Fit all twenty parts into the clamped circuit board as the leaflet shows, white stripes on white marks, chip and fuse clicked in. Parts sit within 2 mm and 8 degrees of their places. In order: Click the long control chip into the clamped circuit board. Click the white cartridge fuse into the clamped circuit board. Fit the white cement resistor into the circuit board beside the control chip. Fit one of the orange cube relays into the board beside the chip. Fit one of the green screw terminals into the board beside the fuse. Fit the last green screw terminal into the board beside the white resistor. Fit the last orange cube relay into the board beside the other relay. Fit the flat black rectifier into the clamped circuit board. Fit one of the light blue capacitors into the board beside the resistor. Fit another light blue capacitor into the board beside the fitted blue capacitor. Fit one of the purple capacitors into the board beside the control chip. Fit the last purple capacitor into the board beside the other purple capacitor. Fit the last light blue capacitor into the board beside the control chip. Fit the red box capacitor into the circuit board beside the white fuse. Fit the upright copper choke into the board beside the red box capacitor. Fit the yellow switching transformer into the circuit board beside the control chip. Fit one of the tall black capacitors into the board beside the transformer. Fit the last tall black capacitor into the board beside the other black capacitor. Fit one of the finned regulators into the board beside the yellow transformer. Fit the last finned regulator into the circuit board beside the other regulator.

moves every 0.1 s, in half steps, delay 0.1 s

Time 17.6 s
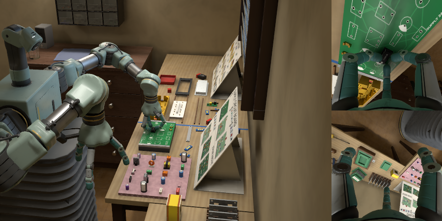C527 R451667489500600500514500599142t500418647i571541647m429541647e404636445 L483740672501600502438502422022t500519633i517490633m483491632e430661713

L516484493496500500500
L516488491
hold
L502496498498500500500
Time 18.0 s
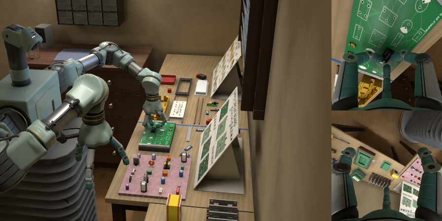C527 R451667489500600500514500599142t500418647i571541647m429541647e404636445 L485738671500600500438501422022t500519633i516490632m483491632e431660712

Lt500496500i497502500m504502500
Lt500495500
Lt500495500i496502500m504502500
Lt500496500i496502500m504502500
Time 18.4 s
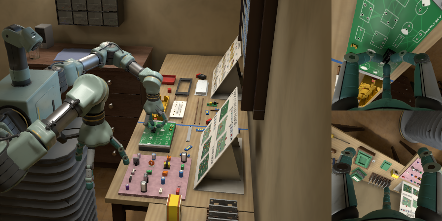C527 R451667489500600500514500599142t500418647i571541647m429541647e404636445 L485738671500600500438500422017t500516633i514491632m486492633e431660712

Lt500496500i496502500m504502500
Lt500496500i496503500m504502500
Lt500495500i496503500m504503500
Lt500495500i496503500m504503500
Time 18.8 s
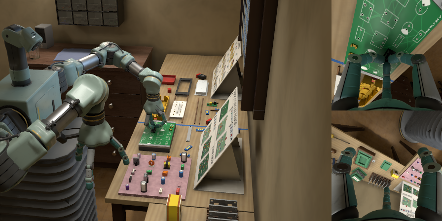C527 R451667489500600500514500599142t500418647i571541647m429541647e404636445 L485738671500600500438500422007t500511633i510494632m490494633e431660712

Lt500495500i496502500m504503500
Lt500496500i496502500m504502500
Lt500497498i497502498m504502498
L498502500t500496497i496503497m505503496
L498508500i496503497m505503496
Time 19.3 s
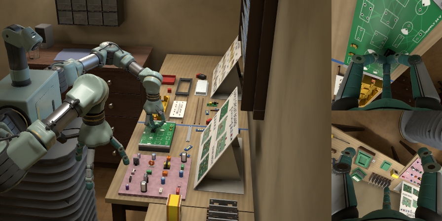C527 R451667489500600500514500599142t500418647i571541647m429541647e404636445 L485738671500600500438500422000t500507634i507496634m493496634e431660712

L498512500
L498514500
L498514500
L498518500t500493495i492505494m509505493
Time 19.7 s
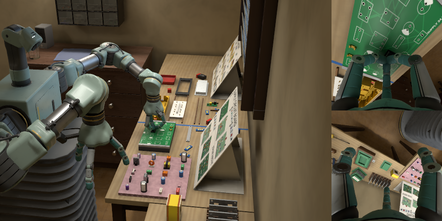C527 R451667489500600500514500599142t500418647i571541647m429541647e404636445 L485740671501600500438500422000t500507633i506496633m493496633e431661712

L498522500t500486489i483510485m518511484
L498526500t500480483i477514475m525515474
Li476514475m525515474
L498518502500500502500
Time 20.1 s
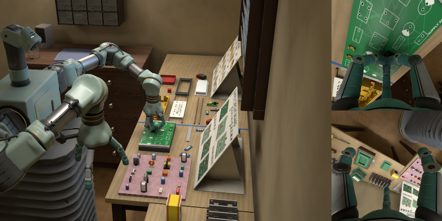C527 R451667489500600500514500599142t500418647i571541647m429541647e404637445 L485741670501600500438500422000t500505631i505496631m494496631e432661712

L498506502
L498490502
L498484502
L498480502t500481484i477514475
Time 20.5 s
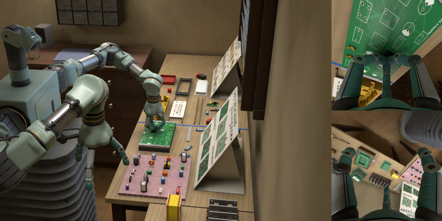C527 R452667489500600500514500599142t500418647i571541647m429541647e404637445 L486740671500600500438500422000t500505632i505496632m494496632e432661712

L496482500
hold
Lt500481483
hold
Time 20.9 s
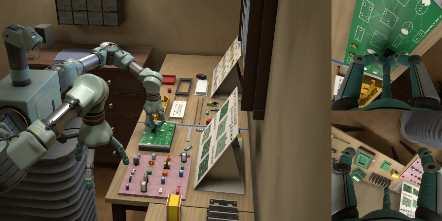C527 R451667489500600500514500599142t500418647i571541647m429541647e404636445 L485738671500600500438500422000t500505632i505496632m494496632e431661712

hold
L498492492
L493486480t500484487i480512480m521512479
L485480447t500488490i484509485m517509485
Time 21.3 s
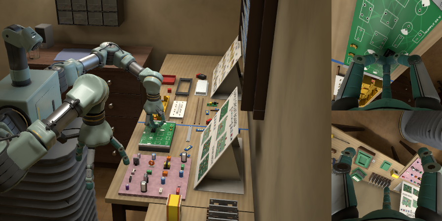C527 R451667489500600500514500599142t500418647i571541647m429541647e404636445 L485738670500600500438500422000t500505632i505496632m494496632e431660712

L475478413t500491492i487507488m514507488
L467482380t500496495i493504492m508504492e560488459
L462488358t500507498i503497497m497497497
L460494346t500514501i511493501m490493501
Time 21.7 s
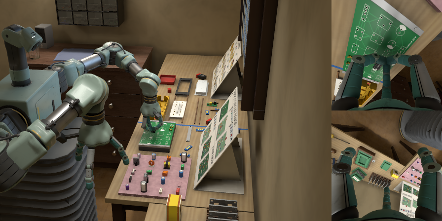C527 R451667489500600500514500599142t500418647i571541647m429541647e404636445 L482735656500600500438500422000t500506632i506496631m494496632e436659709

L457496342t500513502i511493502m489493502
L457498340
L455498340t500502500i503498501m496498501
L455498340i501500501m499500500
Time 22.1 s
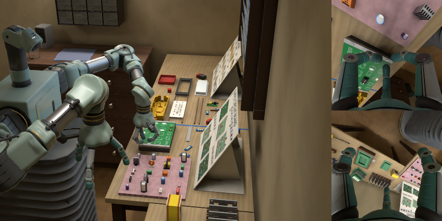C527 R451667489500600500514500599142t500418647i571541647m429541647e404637445 L475735631500600500438500422023t500520633i516489632m484489633e450659697

L455498342t500499500i500501500
L460500350t500499500m501501500
L460506362i499501500
L470518393t500499500m501501500
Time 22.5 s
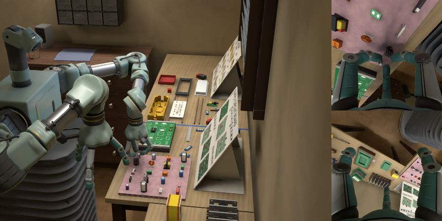C527 R451667489500600500514500599142t500418647i571541647m429541647e404637445 L469735606500600501438500422022t500519633i517490633m484490633e465661677

L478528427t500499500i499501500m501501500
L488528463
L493522484
hold
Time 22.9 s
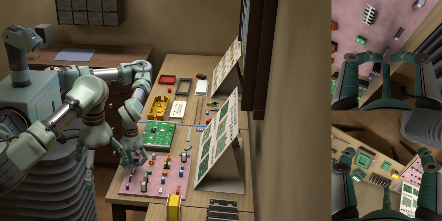C527 R451667488500600500514500599142t500418647i571541647m429541647e404637445 L465739593500600501438500422020t500518633i516491633m485491633e472665662

L498504500
hold
hold
hold
hold
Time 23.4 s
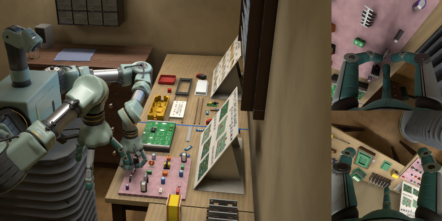C527 R451667489500600500514500599142t500418647i571541647m429541647e404637445 L465740593500600500438500422019t500518633i516491633m485491633e472666661

hold
L498498504
hold
L498498504
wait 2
L500500502
L502504502
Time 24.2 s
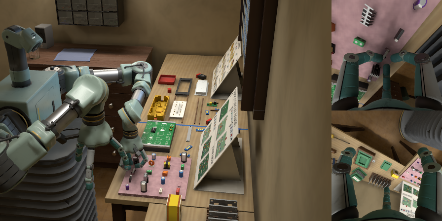C527 R451667489500600500514500599142t500418647i571541647m429541647e404637445 L465741593500600500438500422019t500518633i516491633m485491633e472666662

L502510500
L500516500
L498520500
L498520502
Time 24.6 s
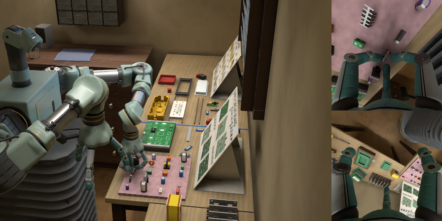C527 R451667489500600500514500599142t500418647i571541647m429541647e404637445 L465743593500600500438500422019t500518633i516491633m485491633e472668661

L498516502
L498510502
L498506502
L498502502
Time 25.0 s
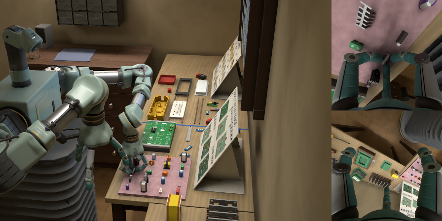C527 R451667489500600500514500599142t500418647i571541647m429541647e404637445 L465745593500600500438500422019t500518632i516491633m485491632e472669661

Lt500496500i496503500m504503500
hold
Lt500496501i496502500
Lt500497501i495502500m503502501
Lt500497501i495502500m503502501
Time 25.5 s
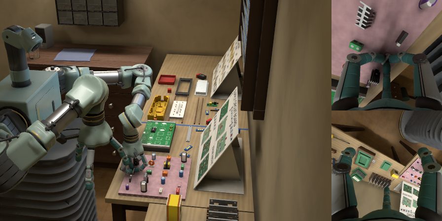C527 R451667489500600500514500599142t500418647i571541647m429541647e404637445 L465745593500600500438500422010t500513632i512493633m489494632e472669661

Lt500496501i499500500m504502501
Lt500496500i500500499m504502500
Lt500495500m505502500
Lt500495500m505502500
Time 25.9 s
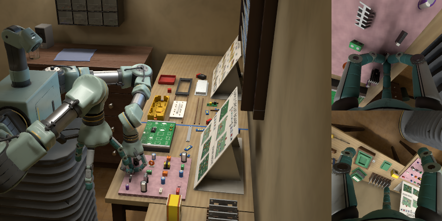C527 R451667489500600500514500599142t500418647i571541647m429541647e404637445 L465745593500600500438500422006t500510633i511493633m491496633e472669661

Lt500499499i498501499m501500499
Lt500499498i496503498m503501498
hold
Lt500497499i496503498
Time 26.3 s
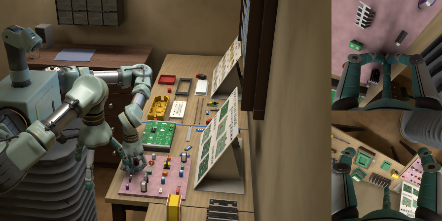C527 R451667489500600500514500599142t500418647i571541647m429541647e404637445 L465745593500600500438500422004t500509632i511493633m493497632e472669661

Lt500497499
hold
hold
L500492502
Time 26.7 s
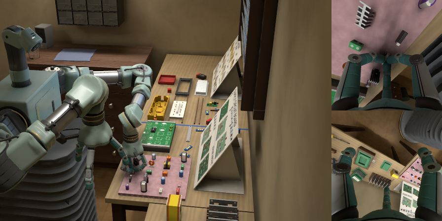C527 R451667489500600500514500599142t500418647i571541647m429541647e404637445 L465745593500600500438500422003t500508633i511494633m493497633e472669661

L500478504
L503450510
L507426522
L521426553
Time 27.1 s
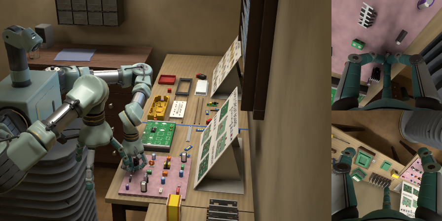C527 R452667488500600500514500599142t500418647i571541647m429541647e404637445 L466741594500600500438500422003t500508633i511493633m493497633e471665663

L539442588
L555466623
L566484645
L571492656
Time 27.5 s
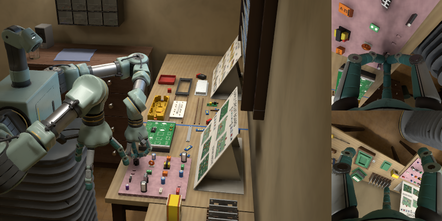C527 R451667488500600500514500599142t500418647i571541647m429541647e404637445 L471733605500600500438500422003t500508633i511493633m493497633e467659674

L571496660
L573498662
L573498660
L573498660
